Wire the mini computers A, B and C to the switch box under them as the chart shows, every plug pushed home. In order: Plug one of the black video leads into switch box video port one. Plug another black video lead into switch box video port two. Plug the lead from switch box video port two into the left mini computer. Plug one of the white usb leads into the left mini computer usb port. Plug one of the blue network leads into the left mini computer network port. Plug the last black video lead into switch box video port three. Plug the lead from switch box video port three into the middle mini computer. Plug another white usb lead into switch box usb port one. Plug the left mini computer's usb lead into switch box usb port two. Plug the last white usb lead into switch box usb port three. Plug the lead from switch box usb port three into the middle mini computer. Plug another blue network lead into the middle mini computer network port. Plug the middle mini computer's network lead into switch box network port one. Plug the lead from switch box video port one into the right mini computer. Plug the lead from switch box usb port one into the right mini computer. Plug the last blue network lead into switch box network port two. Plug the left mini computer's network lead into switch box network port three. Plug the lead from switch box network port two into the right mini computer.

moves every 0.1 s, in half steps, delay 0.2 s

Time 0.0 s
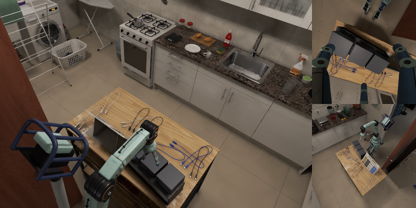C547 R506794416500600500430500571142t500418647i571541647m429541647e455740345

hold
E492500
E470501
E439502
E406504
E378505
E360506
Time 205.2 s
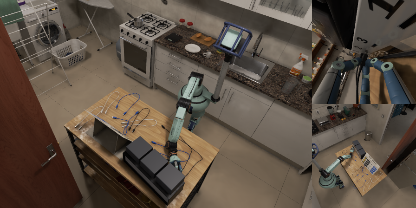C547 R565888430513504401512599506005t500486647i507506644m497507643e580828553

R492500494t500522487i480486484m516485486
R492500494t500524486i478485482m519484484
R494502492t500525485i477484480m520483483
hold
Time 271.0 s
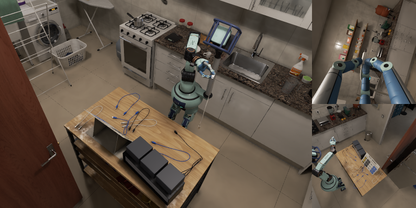C547 R603722519547499412520597510004t500487647i508505645m498507643e597737657

R414504519t500525484i473484478m520483481
R413514520
R410522520
R410530520500500500500
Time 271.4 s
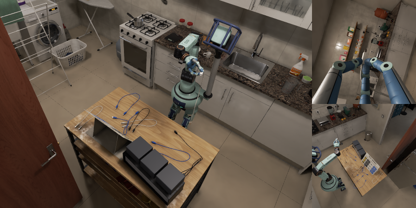C547 R585722523547499412520597510004t500488646i508505645m498507643e599737653

R410536520
R416536517
R426536514
R432540512
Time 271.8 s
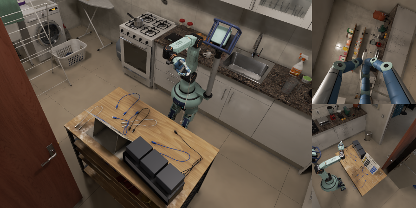C547 R565728528547499412520597510004t500488646i508505645m499507643e597737646

R435542512
R436544514t500519489i479488485m514486488
R438546512t500518490i481489486m512487489
R446542510
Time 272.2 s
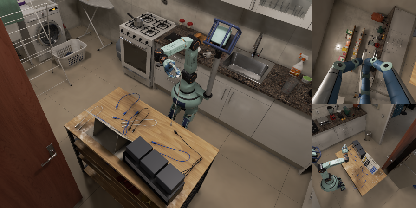C547 R550737531547499412520597510004t500488646i508505645m498507643e591738640

R457534507
R468524505
R478518505
R490510503
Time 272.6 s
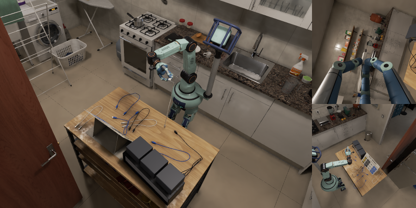C547 R539745533547499412520597510004t500487647i508505646m498507643e584739636

hold
R500500500
hold
hold
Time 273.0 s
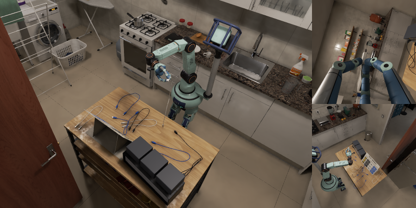C547 R537747534547499412520597510004t500487647i508505646m498507643e581740635

R491508502
R486518501
R494536489
R509550477
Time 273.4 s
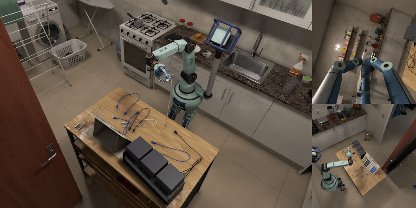C547 R536748534547499412520597510004t500487647i508505646m498507643e581740634

R528558464
R543562454
R549564449t500519489i479488485m514486488
R549564449t500522487i477486482m516485485
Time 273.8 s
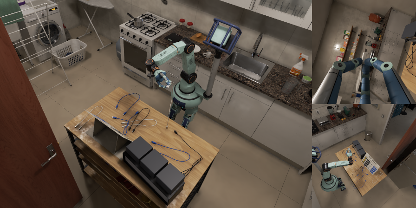C547 R539759528547499412520597510004t500487647i508505646m498507643e579741633

R549564449t500524486i474485480m518483483
R550564451t500525485i473484478m520483482
R549564452
R549564449
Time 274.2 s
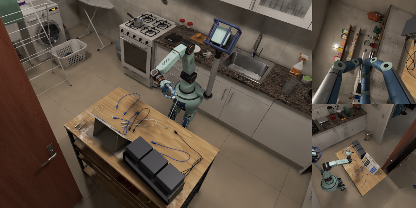C547 R549772518547499412520597510004t500488647i508505645m498507643e579741629

R549564449
R550564451500500500500t500522487i476486481m517484485
R550564451t500524485i473484478m519483482
R549564449
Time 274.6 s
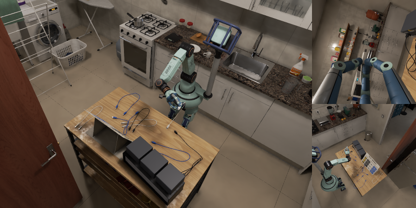C547 R561788506547500412520597510004t500488647i508505645m499507643e578744622

R547564451500502500500
R549566449500504500500
R549564449500506500500
R548566448500508500500
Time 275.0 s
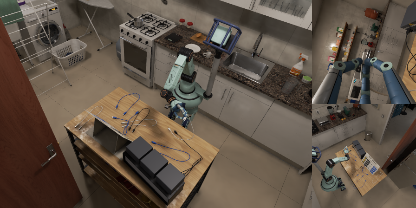C547 R572802495547500412520597510004t500488647i508505645m499507643e576748612

R545564447500510500500
R545564447500512500500
R545566445500514500500
R541564443499514498500
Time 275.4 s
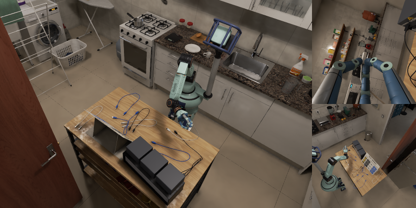C547 R583816484541500409520597509004t500488647i508505645m499507643e577754601

R537564441499514498500
R533566439500516500500
R526564437500516500500
R516562435500516500500
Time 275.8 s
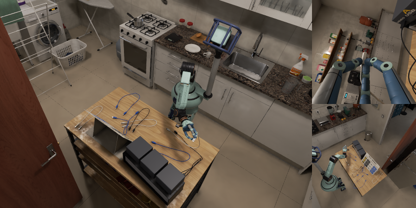C547 R591831471532499405521597507004t500488647i508505645m499507643e580763588

R499564433500516500500
R481562436500514500500
R461560444500512500500
R448560447500512500500
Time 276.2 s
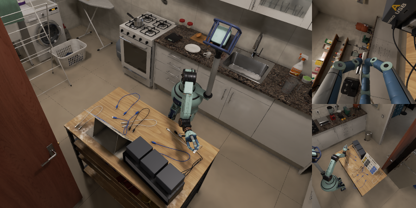C547 R594845457522500402522597505004t500488647i508505645m499507643e584777575

R440556449
R437554448500506500500
R441544453
R443534459
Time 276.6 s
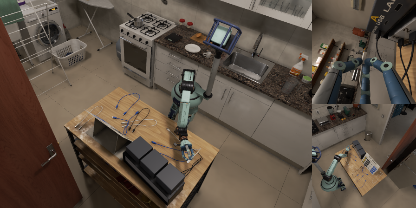C547 R583858445516500401522598503004t500488647i508505645m499507643e581792567

R452518467
R461508475
R479500487
Rt500519489i479488485m514486488
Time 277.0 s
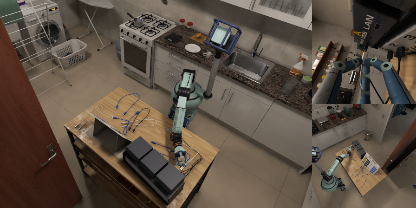C547 R572865436515500401522598503004t500488647i508505645m499507643e577807563

Rt500518490i481489486m512487489
R498498501
hold
hold
R488502492504494492500
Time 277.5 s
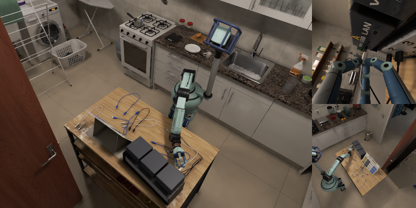C547 R570865435514500401522598503004t500487647i508505646m499507643e575809563

R480504485506490485500
R479504484504492489500t500519489i479488485m513486488
R485502489t500518490i480489486m512487489
R491500492
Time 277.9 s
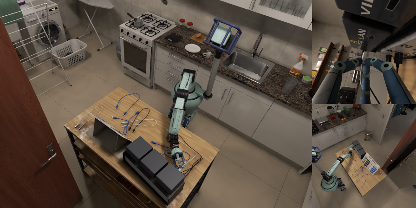C547 R568865433519501402528596507004t500487647i508505646m499507643e573811563

R493500495
R493500495
R495500494
Rt500519489i479488485m514486488
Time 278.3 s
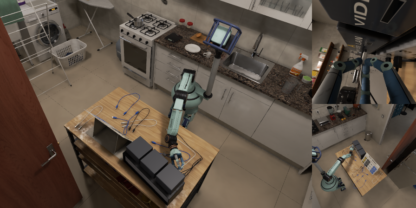C547 R566865431519501402529596507004t500487647i508505646m498507643e572815562

R496500495t500521487i477486482m516485485
Rt500524485i475485479m519483483
Ri473484478m520482482
Rt500524485
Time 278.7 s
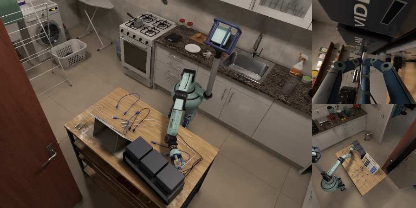C547 R566865431520501402528596507004t500488646i508505645m498507643e572816562

R494500492
R491500492
R491500492
R492502491
Ri474484478
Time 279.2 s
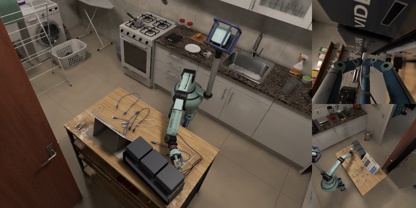C547 R566865431520501402528596507003t500488646i508505645m498507643e572816562

hold
hold
R496502495
R502500499
R504500502500498497500
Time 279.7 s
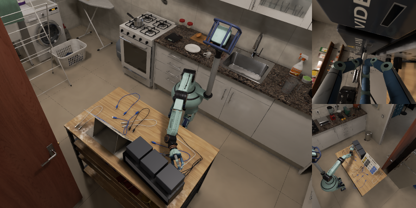C547 R565865431520501402528596507003t500488646i508505645m498507643e572816562

R505500503501496494500
R501500502t500522487i476486481m516484485
R499498498499498498500t500518491i481489487m512487490
R497498497
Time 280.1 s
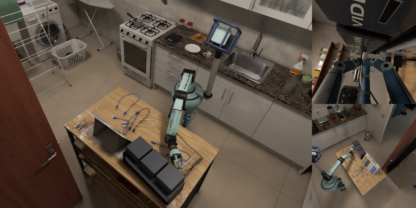C547 R566865432521501402531595507003t500488646i508505645m499507643e572815562

R496500495t500518490
R493502495i480488486
R492502494t500521488i478487483m515485487
Rt500523486i475485480m517484484
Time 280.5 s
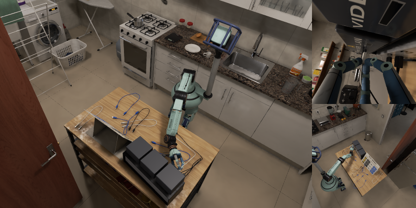C547 R566865431522500402531595507004t500488647i508505646m499507643e571817562

Rt500525484i473484477m520482481
hold
Ri473484478
hold
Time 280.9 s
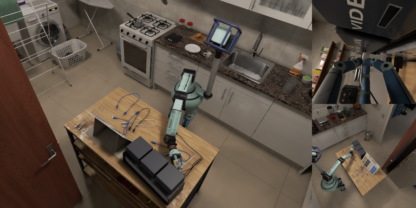C547 R565865431522500402531595507004t500488646i508505645m499507643e571817562

R492500491
R490500488
Rt500524485
hold
hold
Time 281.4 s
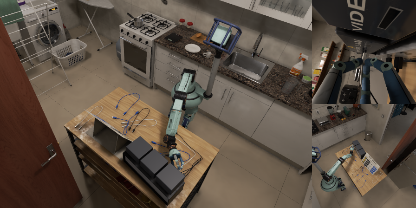C547 R565865431522500403531595507004t500489646i508506645m499508643e571818562

R496502493
R500502497
R504500499500502497500
R507498502499500493500
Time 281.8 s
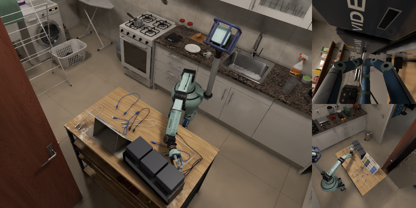C547 R565865431522500402531595507004t500488646i508505645m499508643e571818562

hold
R502502499t500519489i478487484m513485488
R497502497t500518490i480488486m512486490
R496500495
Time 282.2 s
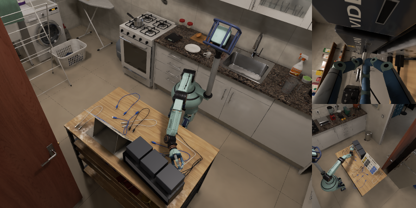C547 R566865431522499402534594507004t500488646i508505646m499507643e571816562

R493498495
R492500494t500519489i479487485m514486488
Rt500522487i476486482m516484485
Rt500524486i474484479m519483483
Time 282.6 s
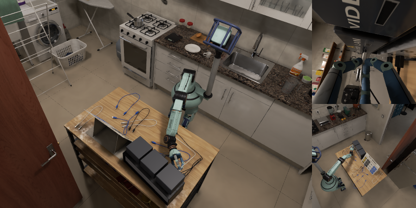C547 R566865431522499403533594507004t500488647i508505646m499507643e571818562

Rt500525484i473484477m520482481
hold
R494500492t500524485
R492500491i473484478
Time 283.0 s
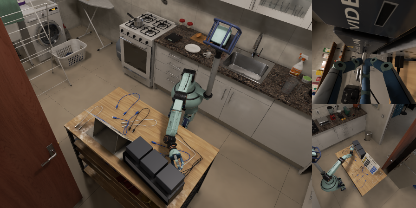C547 R566865431522499403533594507004t500488646i508505646m499508643e571818562

R488500489
hold
hold
hold
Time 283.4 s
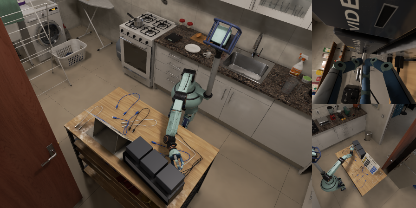C547 R565865431523499403533594507004t500488646i508506645m499508643e571819562

R490500485
R489500483
R488500482
R486502480
R486502480
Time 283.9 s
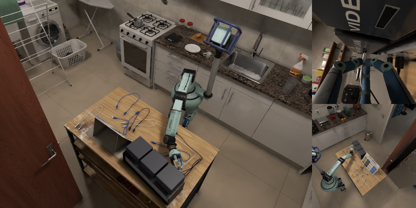C547 R565865431523499403533594507004t500489646i508506645m499508643e571819562

hold
hold
hold
hold
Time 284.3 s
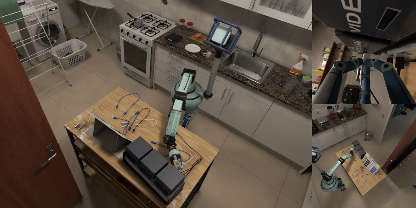C547 R565865431523499403533594507004t500489646i507506645m498508643e571820562

R485502481
hold
R485502479
hold
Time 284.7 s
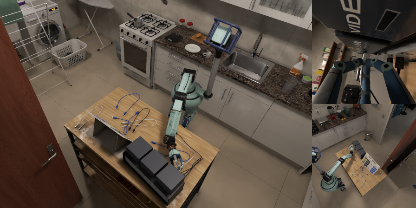C547 R565865430523499403533594507004t500489646i507506645m498509643e571820562

hold
hold
R495502491
R503500500
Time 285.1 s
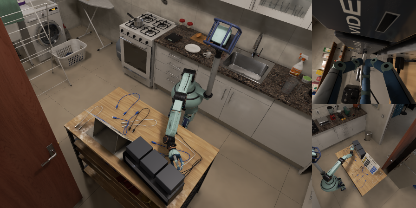C547 R565865430523499403533594507004t500489646i507506645m498509643e571821562

R505500503
R507498505500504500500
R509498505498512501500m519482482
R511500501500520503500t500519489i479487484m513485488
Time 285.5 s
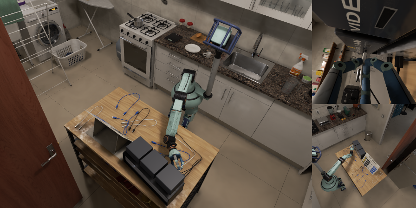C547 R565865431522499402534594507004t500488646i508505646m499508642e571817562

R510500500500526503500t500518490i480488486m512486490
R508500501500524503500i479487485m513485489
R504502502498516501500t500521487i476486482m516484486
Rt500520488i478487483m515485487
